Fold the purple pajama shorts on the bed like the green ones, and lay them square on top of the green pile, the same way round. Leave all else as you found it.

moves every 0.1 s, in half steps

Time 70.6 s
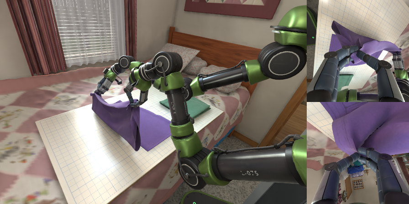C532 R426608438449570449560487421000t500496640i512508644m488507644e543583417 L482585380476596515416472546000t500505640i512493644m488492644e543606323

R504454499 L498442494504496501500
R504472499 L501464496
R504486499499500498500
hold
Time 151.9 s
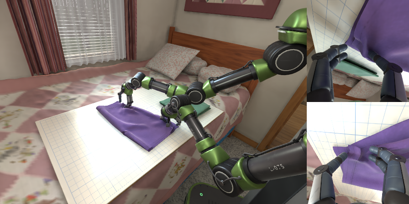C532 R456645468479598501576518438053t500465646i512536646m488534647e563591425 L537643424531586539406521529051t500535646i512466647m488466647e577618325

hold
R500498500 Li500498500
Rt500498500i500505501m500502500 L501498498t500502500i500498500m500498500
Li500498500
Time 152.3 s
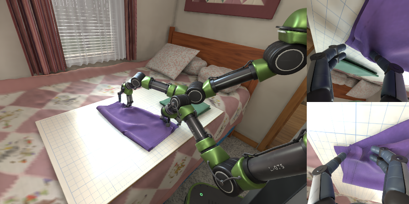C532 R456645469479598501577518438058t500463646i512539646m488536647e563591425 L537643424531586540406521529057t500538646i512464647m488464647e577618325

R501498498
hold
R503498497 L501496498
R503490497 L501490498
R504482499i500502501 L499482496
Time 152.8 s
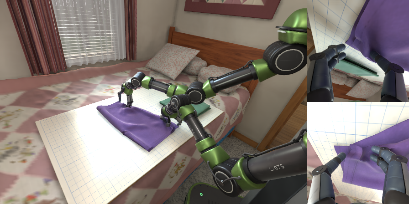C532 R456644469479598501576518438060t500462646i512541647m488537647e563591425 L537642423531586540406521529058t500538646i512463647m488463647e577618325

R504470499 L498472494
R506464500i500498500 L496466493
R506458498i500497500 L497462490
R506458498 L495462491
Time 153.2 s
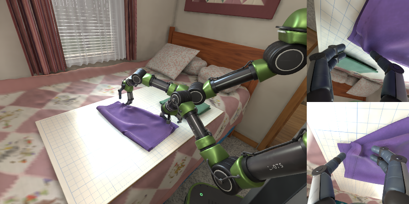C532 R457638469478598502576518438059t500462646i512540647m488537647e563592425 L536636422531586540406521529058t500538646i512463647m488463647e576617326

R506458498i500498500 L497462490
R506460500 L495464491
R506464500 L498466492
R504470499 L498472494
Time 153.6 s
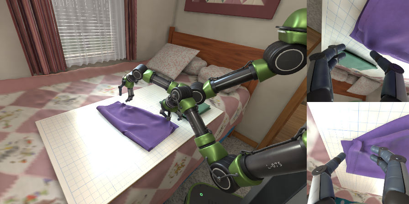C532 R458632469478598501576518438059t500462646i512539647m488537647e563592425 L535630421531586540406521529058t500538646i512463647m488463647e575616327

R504482499 L499482496
hold
hold
R501496498 L501498498
hold
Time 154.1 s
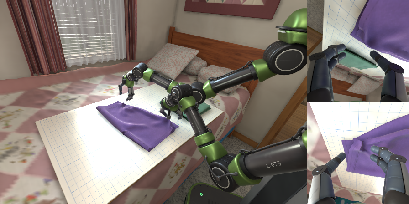C532 R458631469478598501576518438059t500462646i512539647m488537647e563592426 L535629421531586539406521529058t500538646i512463647m488463647e574616328

B500501499
B501505492
B503514478
B505524462
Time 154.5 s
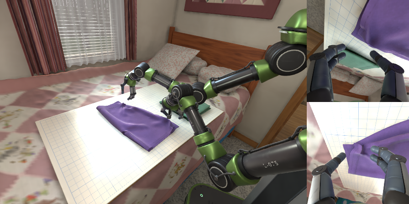C532 R461630472478598502574518436059t500462646i512538647m488537647e564592425 L537629422532587538407521531058t500538646i512463647m488463647e572616327

L498498494500500500500 B507532449
R500498494500500500500 B509538439
R501498498 B511543432
B511544430
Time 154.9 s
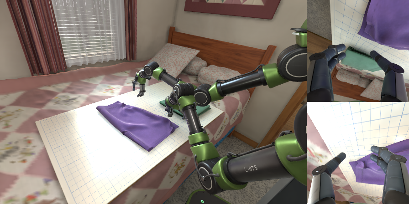C532 R480630488479598506560518422059t500462646i512538647m488537647e571591422 L544629423539587531416521550058t500538646i512463647m488463647e562616324

B511542431
B510539437
B508534446
B506526458
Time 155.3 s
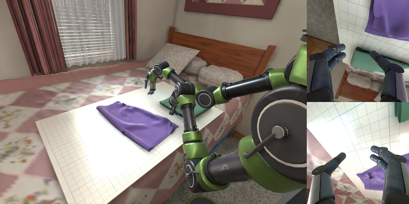C532 R499630499481598510545518412059t500462646i512538647m488537647e578592417 L550629424544586523426521564058t500538646i512463647m488463647e550616323

B503516473
B501507489
hold
hold
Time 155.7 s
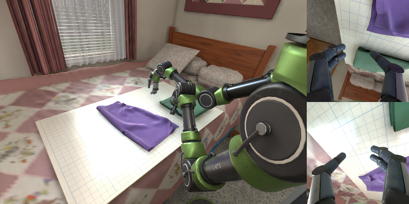C532 R503630500481598510542518411059t500462646i512538647m488537647e579592416 L552629424545587522428521566058t500538646i512463647m488463647e547616323

hold
hold
hold
R499496490t500498500i500500499m500502500 L490494494501500502500
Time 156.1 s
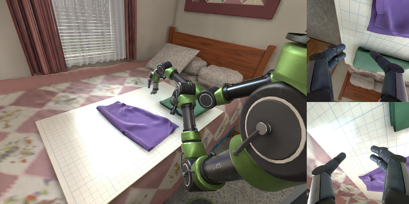C532 R503631501481598510542518411059t500462646i512538647m488537647e579592416 L552629424545587522428521566058t500538646i512463647m488463647e547616323

R499496482499498498500t500496500i500502500m500504500 L479492493499500504500
R498498470499496498500i500503500 L464490491497500505500
R495496462499494496500t500497500i500504500m500504500 L454490490496500507500t500501500i500499500m500499500
R493496454499492496500t500496500i500504500m500504500 L444492487494500510500
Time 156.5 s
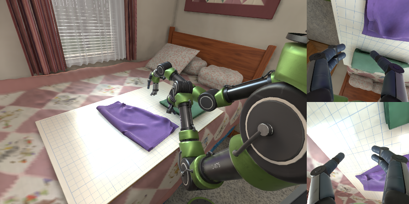C532 R502630495482598509545516412066t500458646i512541647m488541647e579594414 L545627423542588520427519566059t500539646i512462647m488463647e545616324

R492494448498492494500t500496500i500504500m500504500 L435494485495500512500
R492496444498492494500t500495500i500505500m500505500 L429496485495498512500m500499500
R489494441498490494500 L427498483493498512500
R491496440498490494500t500494500i500506500m500506500 L425500484493500512500
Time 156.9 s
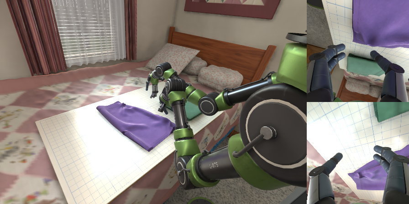C532 R501630486485599508550514415076t500453646i512546647m488546647e579597409 L532627420535592517425516565060t500539646i512462647m488462647e542615325

R491496440498490494500 L425500484493500512500t500501500i500499500m500499500
R491496440498492494500t500494500i500506500m500506500 L425502484494500514500
R491496440496492495500i500505500m500505500 L427502483494500514500
R491496440496490495500t500494500i500506500m500506500 L425504484494498514500
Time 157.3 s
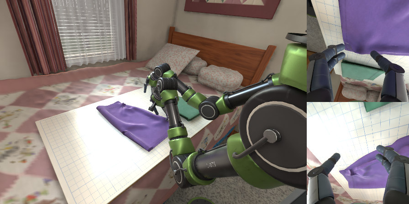C532 R499629475488599506555511417088t500447646i512552647m488552647e579600405 L519628418528595513424513564061t500540646i512461647m488462647e539614326

R492496442498490494500t500495499i500505499m500505499 L425504484495498512500t500501500i500499500m500499500
R491500440498490494500t500494499i500506499m500506499 L425508484495498512500
R491500440498492494500t500495500i500505500m500505500 L427510483494500514500
R491500440496492495500t500494500i500506500m500506500 L427510483494500514500
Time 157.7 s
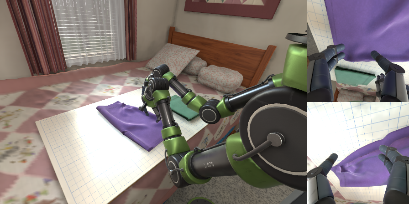C532 R497629465491600504560509420102t500440646i512559647m488559647e579602400 L505629415520597510423510563062t500540646i512461647m488461647e535613326

R494502441496490495500t500497500i500503500m500503500 L427512483494500514500i500499500m500499500
R492504442498490494500t500495500i500505500m500505500 L425514484493500512500
R492508442498490494500t500496500 L425514486493500512500t500501500i500499500m500499500
R491510440498492494500t500494500i500506500m500506500 L425516484494498514500m500499500
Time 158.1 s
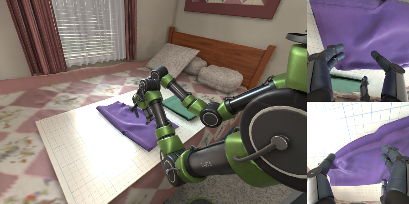C532 R496631455494600503565506424113t500434646i512564647m488564647e579604396 L491632412513599506423507563063t500541646i512460647m488460647e531612327

R493514440498492494500 L427516483496498514500
R492514442498490494500t500495500i500506500m500506500 L429518483496498514500
R492516444496490495500i500504500m500504500 L432518486495500512500i500499500m500499500
R494518450496492495500t500495500i500504500m500504500 L436520487495500512500
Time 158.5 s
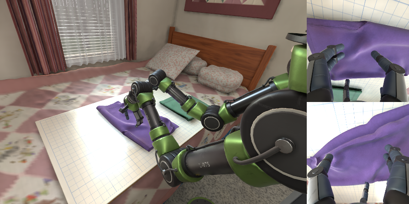C532 R494634445498600501569502428125t500429645i512571646m488571646e579606391 L478636410506600503422503562064t500541646i512460647m488460647e528611327

R496520455498494494500t500496500i500503500m500503500 L445518489494500510500
R496520464499494496500 L456516490496500509500
R496520472 L467514493498500507500
R499514484 L480510495
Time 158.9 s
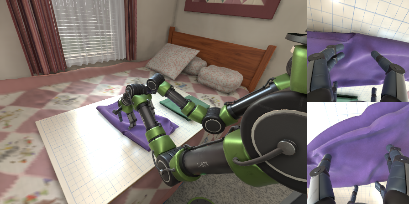C532 R494637439500600500571500430126t500425645i512574646m488574646e580607388 L470639408501600500422501562065t500541646i512459647m488459647e526611327

hold
R501500498 L499500498
hold
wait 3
L502498501
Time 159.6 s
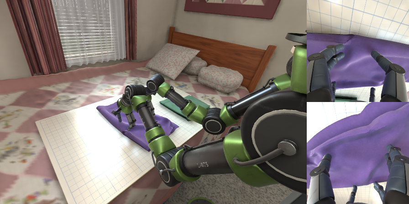C532 R493638438500600500571500430126t500425645i512574646m488574646e580607388 L469639408500600500422500562065t500541646i512459647m488459647e525611327

R502498501
hold
hold
hold
R501504498 L502504499
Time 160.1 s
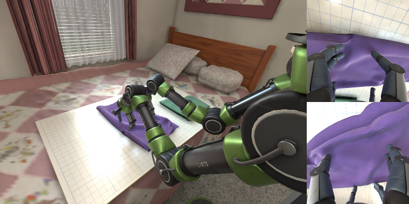C532 R494638438500600500571500430126t500425645i512574646m488574646e580607388 L469639408500600500422500562065t500541646i512459647m488459647e525611327

R501510498 L504510499
R502516499 L504516501
R502516499 L504516501
R502516499 L504516501
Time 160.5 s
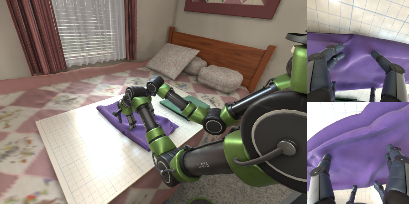C532 R494640438500600500571500430126t500425645i512574646m488574646e580608388 L470642409500600500422500562065t500541646i512459647m488459647e526611326

R502514499 L504514501
R502510499 L502508499501500502500
hold
R502500499500500500500
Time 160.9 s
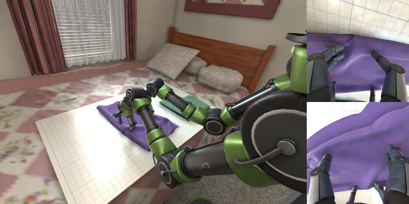C532 R494643439500600500571500430126t500425645i512574646m488574646e581608388 L470644409500600500422500562065t500541646i512459647m488459647e526611326

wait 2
L502500499
R502500499 L502502499
R502502499 L502504499
R502504499 L502506499
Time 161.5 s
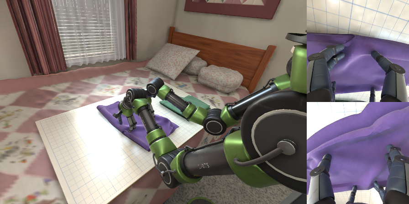C532 R494643439500600500571500430126t500425645i512574646m488574646e581608388 L470644409500600500422500562065t500541646i512459647m488459647e526611326

R502504499 L502506499
R502504499 L501506498
R502504499 L501506498t500501500
R502504499 L501506498
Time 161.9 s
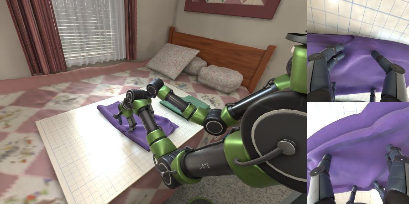C532 R494644439500600500571500430126t500425645i512574646m488574646e581608388 L470646409500600500422500562065t500542646i512459647m488459647e527612325

R502504499 L502506499t500501499
L502506499
L502506499
L501506498
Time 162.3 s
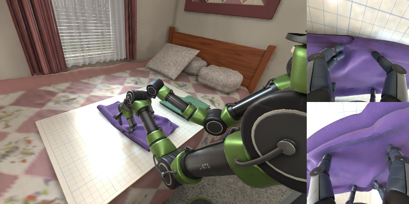C532 R494645439500600500571500430126t500425645i512574646m488574646e581608388 L470647409500600500422500562066t500542645i512459647m488459647e527612325

L499506498
L499508498
L502498499
L502498499t500500501
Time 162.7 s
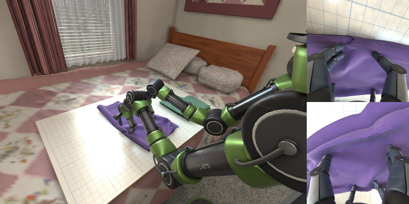C532 R494645439500600500571500430126t500425645i512574646m488574646e581608388 L470647409500600500422500562066t500542645i512459647m488459647e527612325

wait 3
Lt500499500
hold
hold
R502498501
R507498502 L502502499
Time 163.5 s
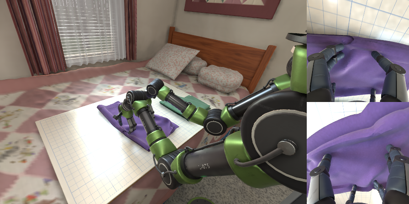C532 R494645439500600500571500430126t500425645i512574646m488574646e581608388 L470647409500600500422500562066t500542646i512459647m488459647e527612325

R510498507
R515500510
R516500514
R519500515
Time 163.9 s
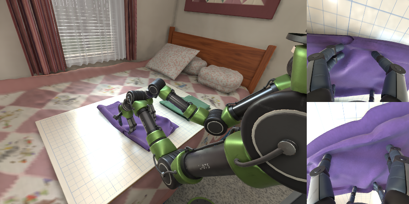C532 R496645441500600500571500430126t500425645i512574646m488574646e583609388 L470647409500600500422500562066t500542646i512459647m488459647e527612325

R521498517
R521498517
R521500517
R522500519
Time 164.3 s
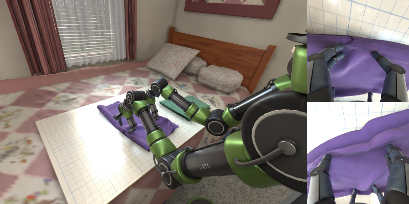C532 R500645444500600500571500430126t500425645i512574646m488574646e585610389 L470647409500600500422500562066t500542646i512459647m488459647e527612325

R521500517
R521498517
R521498517
R524500518 Lm500499500
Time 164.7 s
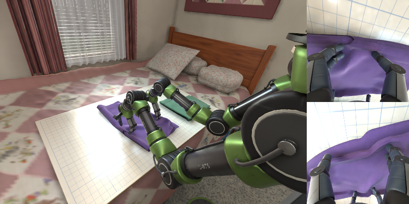C532 R504645447500600500571500430126t500425645i512574646m488574646e587611390 L470647409500600500422500562066t500542646i512459647m488459647e527612325

R522500519
R522500519
R521498517
R521498517 Li500499501
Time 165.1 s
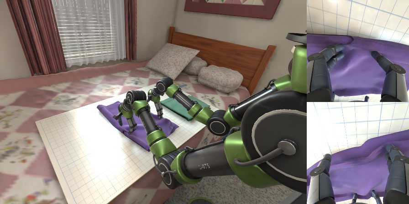C532 R508645451500600500571500430126t500425645i512574646m488574646e589611391 L470647409500600500422500562066t500542646i512459647m488459647e527612325

R521498517
R522500519
R521500515 Lt500500499
R516500512500502500500
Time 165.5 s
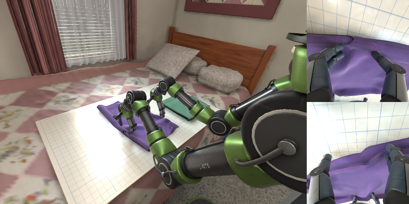C532 R511645454500600500571500430126t500425645i512574646m488574646e590612391 L470647409500600500422500562066t500542645i512459647m488459647e527612325

R513500509
R510500507500502500500 L501502498500500500500i500500499
R507498504
R505498503 Lt500500501m500501500
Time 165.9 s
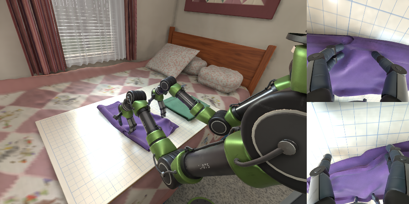C532 R513645455500600500571500429126t500425645i512574646m488574646e591612392 L470647409500600500422500562066t500542645i512459646m488459646e527612325

Lm500501500
Lm500499500
Lm500499500
hold
Li500499501
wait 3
R499498496
hold
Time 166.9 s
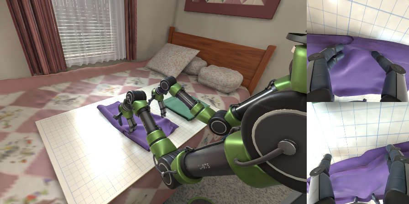C532 R513645455500600500571500429126t500425645i512574646m488574646e591612392 L470647409500600500422500562066t500542646i512459647m488459646e527612325

Lm500500501
hold
Lt500499500
hold
Rt500501501i500499501m500499501
R499490498501502502500t500501500i500499500m500499500
R499482498t500501500
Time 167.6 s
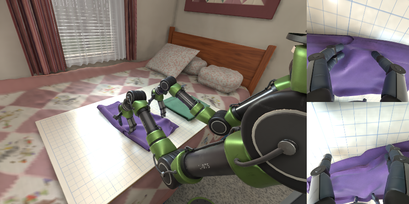C532 R513645455500600500570500429126t500426646i512573647m488573647e591612392 L470647409500600500422500562066t500542646i512459647m488459647e527612325

R499478498500502500500t500504501i500496501m500496501
R499478498500502500500t500502500i500498500m500498500 Lm500500499
R499476498500504500500t500505502i500496502m500496502 L502502499
R499476496t500502499i500497499m500497499 Li500500499
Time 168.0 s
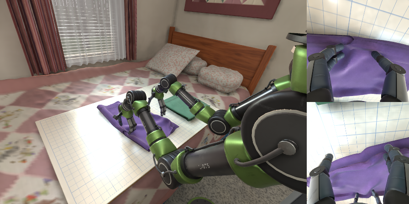C532 R512641455499600500569500428124t500429646i512570647m488570647e590612392 L470647409500600500422500562066t500542646i512459647m488459646e527612325

R496480495t500503499i500497499m500497499
R495488491m500498499
R490492488t500503499i500496499m500496499
R487494485t500504500i500495500m500495500
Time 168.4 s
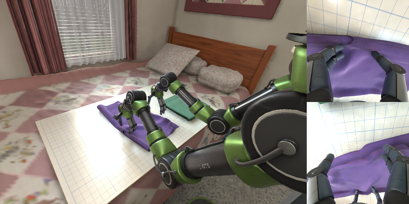C532 R511639454499600500569500427116t500432646i512566647m488566647e589611392 L470647409500600500422500562066t500542646i512459646m488459646e527612325

R485494483t500505500i500495500m500495500 Li500500501m500500501
R484496482t500505500i500495500m500495500
R484498480500498500500t500505500i500495500m500495500
R484500480t500505500i500495500m500495500
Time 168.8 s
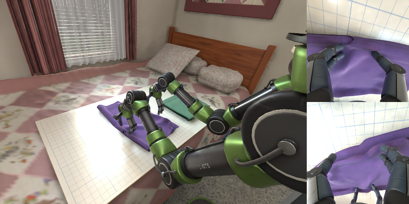C532 R508638451499600500569500427104t500439646i512559646m488559647e588611391 L470647409500600500422500562066t500542646i512459647m488459647e527612325

R484500480t500505500i500495500m500495500
R484500480t500509500i500494500m500495500
R484502480t500505500i500494500m500495500
R484504482t500505500i500494500m500495500 Lm500499500
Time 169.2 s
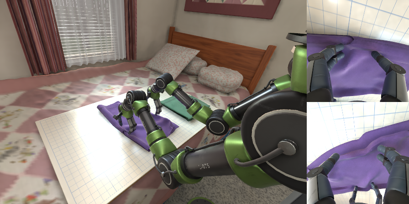C532 R505638447500600500569500428090t500447646i512553646m488554646e587610390 L470647409500600500422500562065t500542646i512459647m488459647e527612325

R484504482t500505500i500494500m500495500
R484506482500498500500i500494500m500495500 Lt500500499
R484506482t500505500i500494500m500495500
R487508483t500505500i500495500m500495500
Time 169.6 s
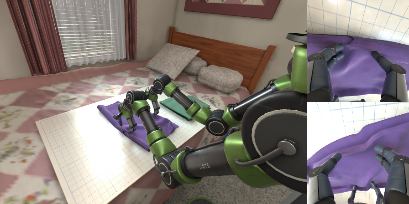C532 R503639445500600500570500428080t500451646i512547646m488549646e585610389 L470647409500600500422500562066t500542645i512459647m488459647e527612325

R489506484t500505500i500495500m500495500
R492508488t500505500m500495500 Lt500500501
R496508493t500506500i500495500m500495500
R499510496t500514498i500489499m500489499
